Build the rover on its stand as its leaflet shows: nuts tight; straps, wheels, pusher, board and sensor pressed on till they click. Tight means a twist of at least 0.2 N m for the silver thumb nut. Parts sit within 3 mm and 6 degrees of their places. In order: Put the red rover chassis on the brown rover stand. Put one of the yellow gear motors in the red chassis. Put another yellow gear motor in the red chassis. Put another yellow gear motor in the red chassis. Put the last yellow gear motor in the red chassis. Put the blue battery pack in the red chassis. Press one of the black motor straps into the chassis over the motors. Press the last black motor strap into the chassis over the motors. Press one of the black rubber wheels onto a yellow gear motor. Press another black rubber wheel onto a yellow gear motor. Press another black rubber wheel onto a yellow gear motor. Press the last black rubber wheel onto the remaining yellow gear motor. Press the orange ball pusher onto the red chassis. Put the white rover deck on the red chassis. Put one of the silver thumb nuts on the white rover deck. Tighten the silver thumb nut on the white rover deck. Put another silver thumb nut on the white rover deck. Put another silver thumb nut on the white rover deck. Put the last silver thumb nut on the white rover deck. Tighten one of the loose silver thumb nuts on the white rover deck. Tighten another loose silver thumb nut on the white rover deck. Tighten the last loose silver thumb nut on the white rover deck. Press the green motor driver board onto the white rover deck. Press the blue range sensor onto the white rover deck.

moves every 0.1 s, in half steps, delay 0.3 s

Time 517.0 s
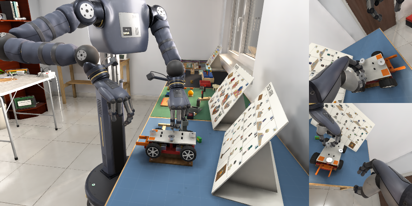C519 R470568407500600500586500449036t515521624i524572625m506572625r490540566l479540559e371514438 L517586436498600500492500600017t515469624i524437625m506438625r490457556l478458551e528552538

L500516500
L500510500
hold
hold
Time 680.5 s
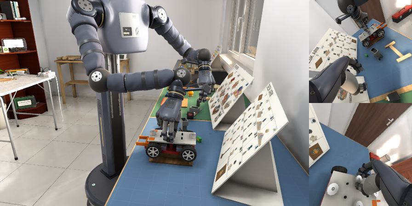C519 R514590419500600501451501413018t515531624i524564625m506564625r490543556l478542551e446547451 L556580498500600500507500600037t514480625i523427625m507427625r490460566l479461559e556539601

R497500501500422500500t500493500i500507500m500507500r500499502l500499501e426492459
R494502501502410501500t500493500i500505500r500498504l500499504
R496500500502406501500r500497505l500499503
R497500501501406498500t500497500i500501500r500499506l501499505
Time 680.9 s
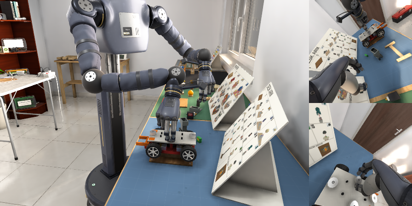C519 R514589419500600500486500401027t515527624i524569625m506569625r490543556l478541551e436546446 L556580498500600500507500600037t514480625i523427625m507427625r490460566l479461559e556539601

R497500501501406498500i500501500m501501500l500500503e422458455
R497500501501406498500r500501504l500500503
R499500497501412498500r500500502
R499502497501436498500r500500502l500500501
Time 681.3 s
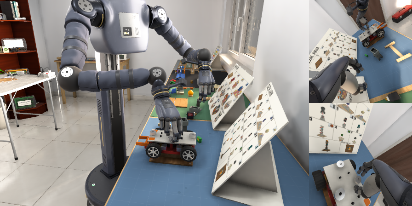C519 R513590419499600500554500416036t515521624i524572625m506572625r490541563l478540556e419540437 L556580498500600500507500600037t514480625i523427625m507427625r490460566l479461559e556540601

R499502497501464498500r500499501l501500501
R500502500501484498500
hold
Rl500499501
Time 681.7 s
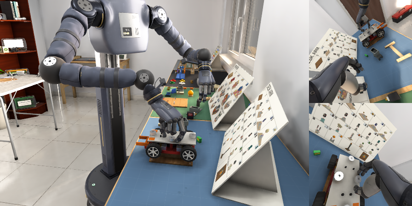C519 R513590419500600499586500449037t515521624i524573625m507573625r490541565l478540558e412533432 L556580498500600500507500600037t514480625i523427625m507427625r490460566l479461559e556540601

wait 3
R500502500
R499502502
hold
hold
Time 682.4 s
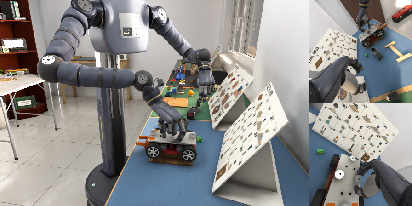C519 R513590419500600500588500452037t515521624i524573625m507573625r490540566l478539559e411532431 L556580498500600500507500600037t514480625i523427625m507427625r490460566l479461559e556540601

R500500500
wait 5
Rt500508500i500493500m500492500
R502500501502502501500t500511500i500489500m500488500
Rt500505500i500494500m500495500
R501498498500502500500t501507498i499497499m499497498r500500499
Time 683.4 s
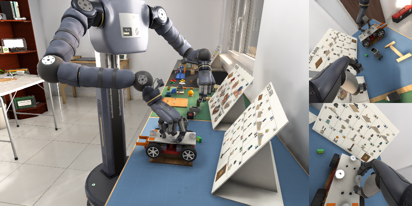C519 R513590419500600500588500452034t515522624i524571625m507571625r490540566l478539559e411532431 L556580498500600500507500600037t514480625i523427625m507427625r490460566l479461559e556540601

R500498500500506500500t502516495i498495498m499494496r500500497l501500498
R500498500500514500500t502517495i498494498m499493497
R500498500498532499500i499493498r500500497l501501497
R502498501500550500500t502517494i499491497m500492497r500500497
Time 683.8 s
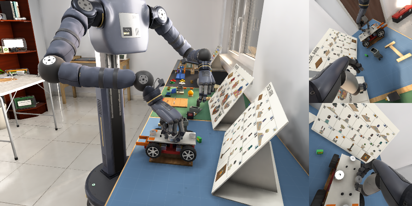C519 R513590419500600500587500451020t515530624i524565625m506565624r490540565l478539559e411532431 L556580498500600500507500600037t514480625i523427625m507427625r490460566l479461559e556540601

R502500501499566502500t502518494l500500498e536532525
R502500501499580502500t502521492i499490497m500490496r500500497l500500498
R502500501500586500500t503524490i498488496m500489495l500500498
R500498500500584500500t504526489i498487496m500488495r500501497l500501498
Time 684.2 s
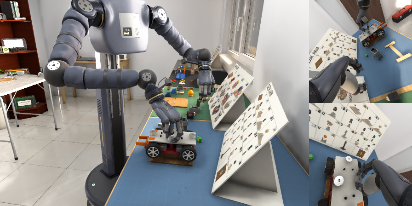C519 R513590419500600501569501428017t515532623i524564624m506564624r490540561l479540556e414536434 L556580498500600500507500600037t514480625i523427625m507427625r490460566l479461559e556540601

R500498500499570502500t505528488i498485495m499485494l500501498
R500498500499554502500m499485494l500501498e550510521
R498498499499540502500t505527489i497486495r499501498l500501498
R498500499499530502500t506525490i497488496m500487495
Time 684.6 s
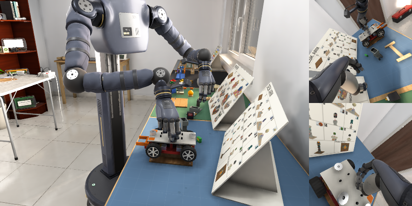C519 R513590420501600501509501400016t513533623i524563624m506564624r490541558l478541553e429546444 L556580498500600500507500600037t514480625i523427625m507427625r490460566l479461559e556539601

R497498501499524502500t507523491i497490497m500488495r500501499
R497498501500520500500t507522492m500489496r500502499
R497500501500520500500t506520493i498490497
R497500501500518500500t506519493i498491497m500489496
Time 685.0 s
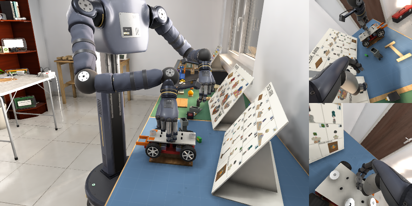C519 R513590420500600500485500401016t512532623i524562624m506564624r490541556l478542551e436547447 L556580498500600500507500600037t514480625i523427625m507427625r490460566l479461559e556539601

R497500501500518500500t506518494m500490496
R497500501502518501500
R497500501502516501500t507517494i498492497
R499500502500514500500
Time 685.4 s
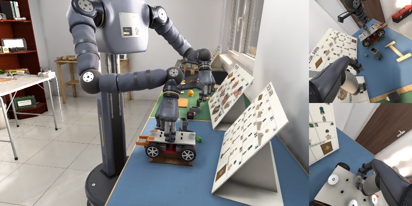C519 R513590420501600500473500404016t512532623i524563625m506564625r490543556l478542551e438547448 L556580498500600500507500600037t514480625i523427625m507427625r490460566l479461559e556539601

R496500502500514500500t507518494
R496500502500514500500t508520493i498491497m499489495
R499500502499514502500t508521493i498490497
R499500502499512502500m499488495
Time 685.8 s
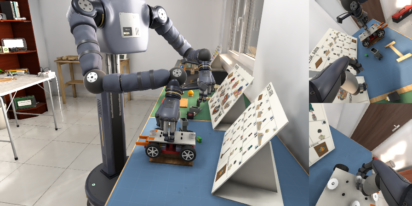C519 R513590420501600500462500408016t512532623i524563624m507564625r490543556l478542551e442547450 L556580498500600500507500600037t514480625i523427625m507427625r490460566l479461559e556539601

R499500502502510501500t508522492
R497500501503510499500
hold
Rt509521493m500489496
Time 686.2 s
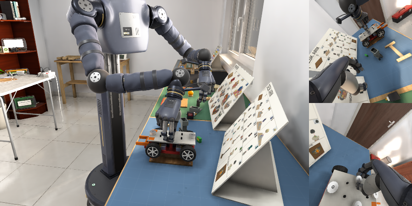C519 R513590420500600500453500412016t513532623i524563625m506564625r490543556l478542551e445547452 L556580498500600500507500600037t514480625i523427625m507427625r490460566l479461559e556539601

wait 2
R499500502t509520493
Rt509519493i497491497
Rt510518494m499490496
hold
R499500502500502500500
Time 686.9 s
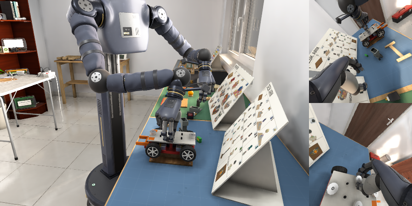C519 R513590420500600501451501413016t513532624i525563625m507564625r490543556l478542551e445547452 L556580498500600500507500600037t514480625i523427625m507427625r490460566l479461559e556539601

hold
hold
R499500502500504500500
R499500502500508500500
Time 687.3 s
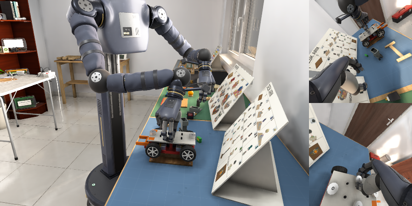C519 R513590420500600500451501413017t514532624i524563625m506564625r490543556l478542551e446547452 L556580498500600500507500600037t514480625i523427625m507427625r490460566l479461559e556539601

R499500502500512500500t509519493i498490497m499489495
R499500502500510500500
R499500502500506500500
Rt509520493i497489496
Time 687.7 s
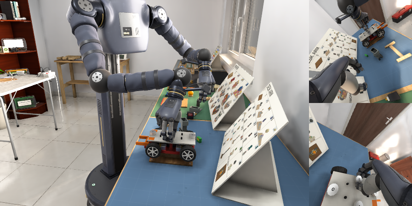C519 R513590420500600500447500415017t514532624i524563625m506564625r490543556l478542551e447547453 L556580498500600500507500600037t514480625i523427625m507427625r490460566l479461559e556539601

Ri497488496
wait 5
R499498502500506500500
R499498502500510500500
R499500502500510500500
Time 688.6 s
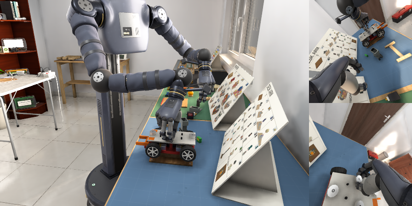C519 R513590420500600500445500416016t514532623i524564625m505563624r490543556l478542551e447547453 L556580498500600500507500600037t514480625i523427625m507427625r490460566l479461559e556539601

R500500500500510500500m501492497
hold
hold
hold
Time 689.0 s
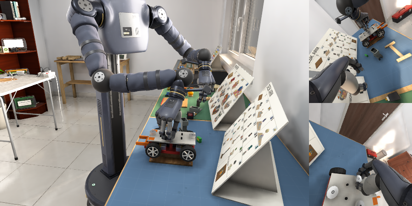C519 R513590420500600500440500420015t515532624i524564625m505561623r490543556l478542551e449547454 L556580498500600500507500600037t514480625i523427625m507427625r490460566l479461559e556539601

hold
hold
R504498498t504510497i499493498m500497499
R507498497500498500500t499500500i500499500m500499500
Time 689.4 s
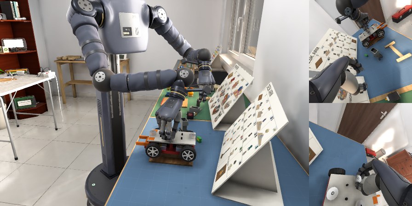C519 R513590420500600500439500421016t515532624i524564625m506561624r490543556l478542551e449547454 L556580498500600500507500600037t514480625i523427625m507427625r490460566l479461559e556539601

R505498496500492500500t500499500i500502500m500501500
R504496498500478500500t501497500i500503500m500502500e482498484
R503496499500444500500t502497500i500504500m500504500
R501496498501412498500t501492500i500507500m500508500r500499502l500499501
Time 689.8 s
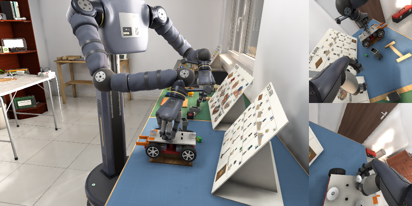C519 R513590420500600500441500419019t513530624i524565625m506562624r490543556l478542551e449547453 L556580498500600500507500600037t514480625i523427625m507427625r490460566l479461559e556539601

R497500501501396498500i500505500m500508500r500496503l501497503e400488448
R494502501500398500500t500494500r500498506l500499504
R496502502500428500500r500499504l500499503
R499504502501460498500r500500503l500501504
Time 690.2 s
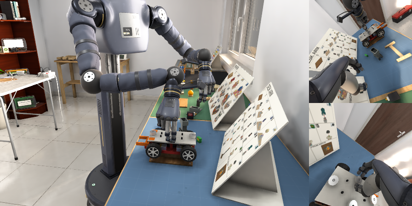C519 R514590419500600500485500401030t515525624i524571625m506569624r490542557l478541552e439547448 L556580498500600500507500600037t514480625i523427625m507427625r490460566l479461559e556539601

R500504500501484498500r500500502l501499504
R500502500500496500500r500500502l501499504
Rr500500502
Rr500500502
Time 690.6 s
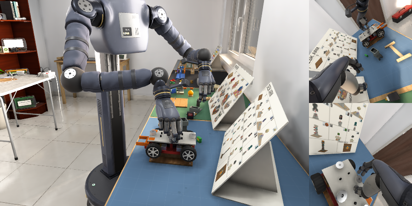C519 R513590420500600500531500405037t515521624i524572625m506573625r490540562l478540557e424543441 L556580498500600500507500600037t514480625i523427625m507427625r490460566l479461559e556539601

Rr500500502
Rr500500502
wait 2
Rt500507500i499492500m500493500
R501498498t500511500i499488500m500489500
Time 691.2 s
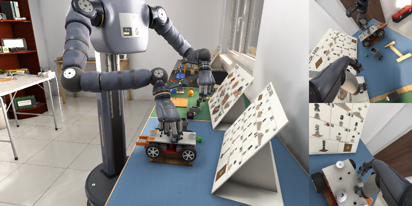C519 R513590420500600500531500405037t515521624i524572625m506573625r490540566l479539560e424543441 L556580498500600500507500600037t514480625i523427625m507427625r490460566l479461559e556539601

Rt500511501m500489501
R501500498500502500500t501506499i500497499m500498499r500500499l500500499
Rt502515495i499493497m500495497r500500497l500501498
R499500502500504500500t503526489i498488495m500490494l501500497
R500500500500510500500r500500497l501501497
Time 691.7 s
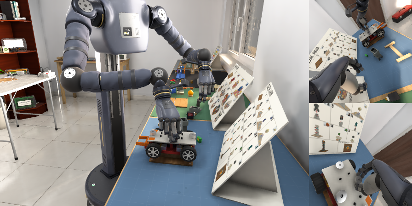C519 R513590419500600500531500405019t515529625i524563626m506564626r490540566l479539559e424543441 L556580498500600500507500600037t514480625i523427625m507427625r490460566l479461559e556539601

R501498498500516500500t503525489i498486495m499489495r500500497
R500498500500520500500r500500497l500500498
R498498499500522500500t504524490i498487495r500500497l500500498
R498498499500520500500t504521492i498489496m500491496r500500497l500500498
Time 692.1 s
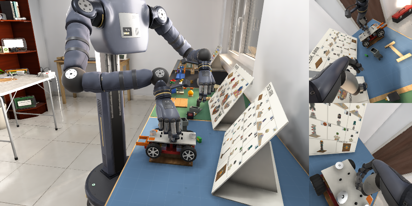C519 R513590419500600500525500403016t515532623i524563625m506564624r490540562l479540556e425544441 L556580498500600500507500600037t514480625i523427625m507427625r490460566l479461559e556539601

R498498499500518500500t505523491i498488496m500490496l500501498
R498498499500516500500
R498498499500516500500t507522492i498489496m500490496r500501498l500501498e513498501
R498498499500516500500
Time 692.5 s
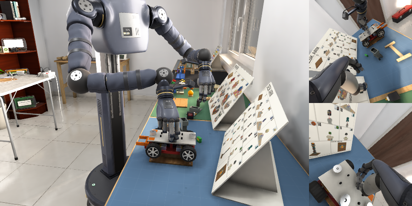C519 R514590420500600501509501400016t512532623i524562624m505564624r490540559l479540553e430546444 L556580498500600500507500600037t514480625i523427625m507427625r490460566l479461559e556539601

R498498499500514500500t507520492i497490496m500491496
R498498499500514500500i497491497r499502499l500501499
R498498499499514502500t508520492
R497498501499514502500t509521492
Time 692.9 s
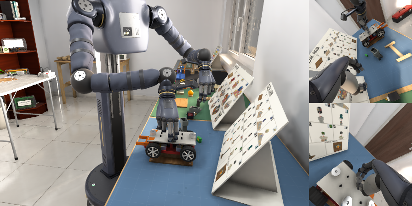C519 R513590420500600501499501400016t512532623i524562624m506564624r490541557l478541552e432546444 L556580498500600500507500600037t514480625i523427625m507427625r490460566l479461559e556539601

R497498501500516500500t510522492i498490497m500490496
R497498498500514500500
R497498501500512500500t511523491i498489496r500501500
R497498501500510500500
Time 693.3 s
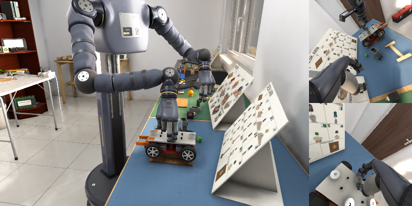C519 R514590420500600500488500401016t511532623i524562624m506565624r490542556l478542551e435546446 L556580498500600500507500600037t514480625i523427625m507427625r490460566l479461559e556539601

R498500499500510500500t512522492
hold
R497498501
hold
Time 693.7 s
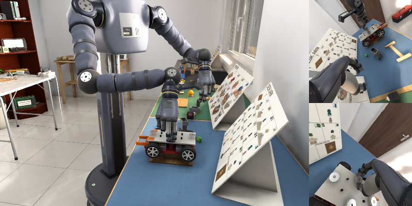C519 R514590419500600500481500402016t511532623i524561624m507565624r490543556l478542551e437547447 L556580498500600500507500600037t514480625i523427625m507427625r490460566l479461559e556539601

hold
Rt513522492i497491497
hold
hold
Rt504520492m499489495
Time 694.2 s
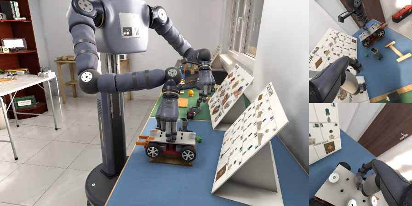C519 R514590419500600500480500402017t513532623i524562624m507565624r490543556l478542551e437547447 L556580498500600500507500600037t514480625i523427625m507427625r490460566l479461559e556539601

Rt496517493i499488496m499485494
Rt495516494
hold
Rt496513496i499493498m500490497
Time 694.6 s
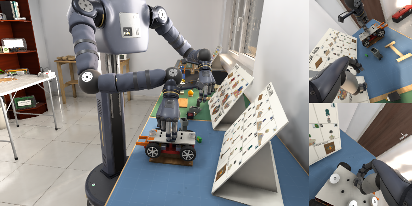C519 R514590419500600500480500402010t525537622i522560624m506564624r490543556l478542551e437547447 L556580498500600500507500600037t514480625i523427625m507427625r490460566l479461559e556539601

Rt498505499i499498500m500497499
Rt500500499i500501500m500501500
Rt500499499i500502499m500502499
Rt500498499i500503499m500503499
Rt500497500i499504500m500504500
Rt495489502i500510501m500508501r500498503l500498504
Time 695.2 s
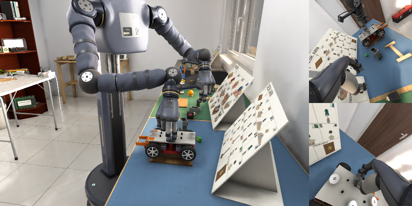C519 R514590419500600500480500402014t525534622i524561624m506565624r490543556l478542551e437547447 L556580498500600500507500600037t514480625i523427625m507427625r490460566l479461559e556539601

Rt491486502i500511501m500505501r500499503l500499503
Rt490489502i500508501r500498507l501498506
Rt495496500i500502500r500500504l501500503
Rt498500500r500500504l500500503
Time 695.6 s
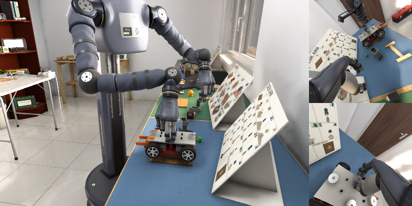C519 R513590419500600500480500402032t521525624i524571625m506572625r490542559l478540554e437547447 L556580498500600500507500600037t514480625i523427625m507427625r490460566l479461559e556539601

Rr500500502l500500502
R500496500r500500502
R500486500
R500476500r500499501l501500501
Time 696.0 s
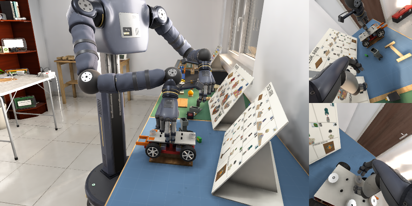C519 R513590419500600500480500402037t516521624i523573625m506572625r490541563l478540557e437547447 L556580498500600500507500600037t514480625i523427625m507427625r490460566l479461559e556539601

R500474500r500499501
R500476500
Rr500500501l500499501
R498496499
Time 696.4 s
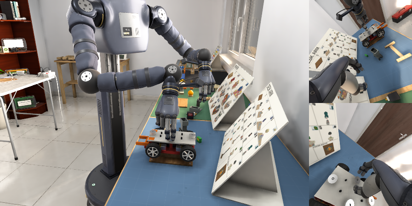C519 R513587419500600500480500402037t516521624i524573625m506572625r490541565l479540559e437546447 L556580498500600500507500600037t514480625i523427625m507427625r490460566l479461559e556539601

hold
hold
hold
hold
hold
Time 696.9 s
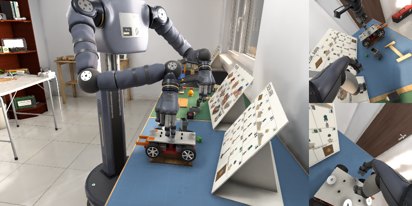C519 R513584419500600500480500402037t516521624i524573625m506572625r490540566l479539560e438546446 L556580498500600500507500600037t514480625i523427625m507427625r490460566l479461559e556539601

R502502501500494500500
R502504501500488500500
R499506502500480500500
R499508502500472500500
R497510501500468500500
R500510500500468500500e468490483
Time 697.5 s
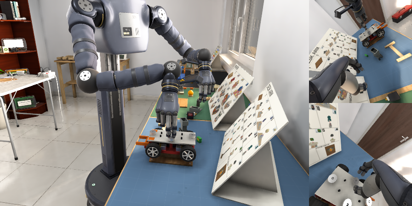C519 R513585419500600500486500401037t516521624i524573625m506572625r490540566l479539560e437546446 L556580498500600500507500600037t514480625i523427625m507427625r490460566l479461559e556539601

R500514500500468500500
R500516500500470500500
R500516500500478500500
R498512499501486498500
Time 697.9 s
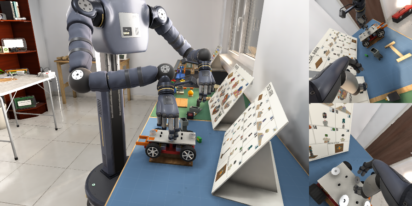C519 R513588420500600500513500401037t516521624i524573625m506572625r490540566l479539560e429544442 L556580498500600500507500600037t514480625i523427625m507427625r490460566l479461559e556539601

R500506500501492498500
R500502500
hold
hold
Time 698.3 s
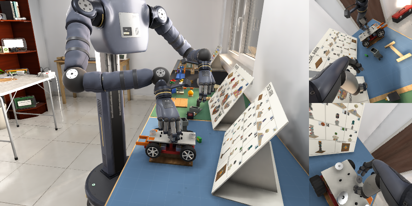C519 R513590420500600500525500403037t516521624i524573625m506572625r490540566l479539560e426544441 L556580498500600500507500600037t514480625i523427625m507427625r490460566l479461559e556539601

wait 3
Rt499508500i500493500m500493500
R500500500500502500500t499511500i500489500m500489500
Rt500510500i500489500m500490500
Rt501507498i500497499m500497499r500500499l500500499
R500500500500502500500t502516494i499495497m500493496r500500497l501500497
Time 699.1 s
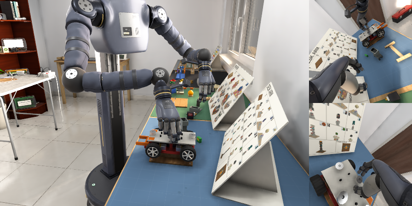C519 R513590420500600500525500403034t515522624i524571625m506571625r490540566l479539560e425544441 L556580498500600500507500600037t514480625i523427625m507427625r490460566l479461559e556539601

Rt503524490i498491496m499490494
R500498500500506500500t502518494i499493498m500492497r500500497l501501497
R500498500500512500500t501519494i499491498m500490497r500500497l501501497
R501498498500516500500
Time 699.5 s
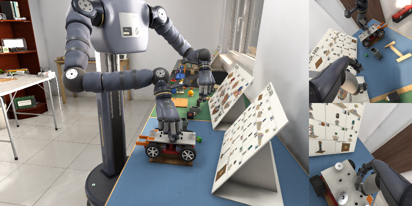C519 R513591420500600500524500403018t515531623i524564624m506564625r490540565l479539559e426544442 L556580498500600500507500600037t514480625i523427625m507427625r490460566l479461559e556539601

R500498500500518500500t502520493i498490497m499489496r500500497l500500498
R500498500500518500500i498491498l500500498
R500498500499518502500t504519494i498492498r500501497l500500498
R498498499499518502500t505520493i499491497l500501498
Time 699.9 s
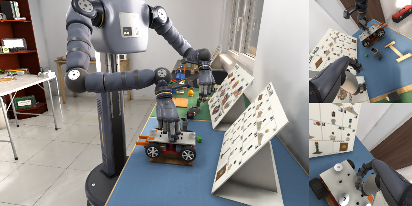C519 R513590420500600500515500401017t514532623i524562624m507564625r490540561l479540555e429545443 L556580498500600500507500600037t514480625i523427625m507427625r490460566l479461559e556539601

R498498499500514500500t506522492m500488495r500501498
R498498499500508500500t506525491i498489496m500486494r500501498l500501499
Rt506524492i498490497m500487495l500501499
Rt507523492i498491497r499501499
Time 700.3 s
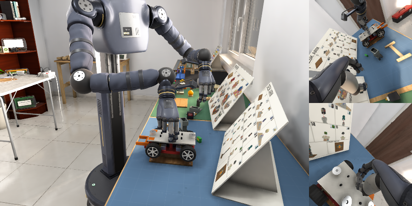C519 R514590420500600500502500400016t512532623i524562625m506564625r490541558l479540552e432546445 L556580498500600500507500600037t514480625i523427625m507427625r490460566l479461559e556539601

hold
Rt507520494i498493498m499489496r499501499
Rt507518494
Rm499490496
Rt507517495i498494498
Rt506516495m500491496r500501500
hold
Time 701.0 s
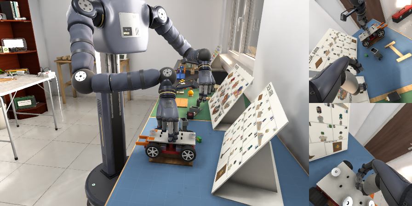C519 R513590419500600500500500400017t513531624i524562625m506564625r489543556l478541551e432546445 L556580498500600500507500600037t514480625i523427625m507427625r490460566l479461559e556539601

Rt507516495i499494498
hold
R498500499500504500500
R500500500500508500500
R500500500500508500500
R500500500500506500500
hold
R498500499500504500500
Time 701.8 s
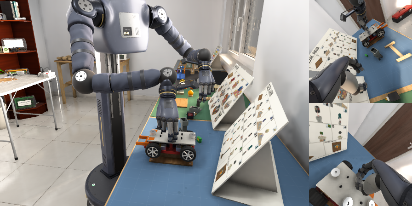C519 R513590419500600500497500400017t513531624i524562625m506564625r490543556l478541551e433546446 L556580498500600500507500600037t514480625i523427625m507427625r490460566l479461559e556539601

Rt508517495
hold
R500500500500500500500
hold
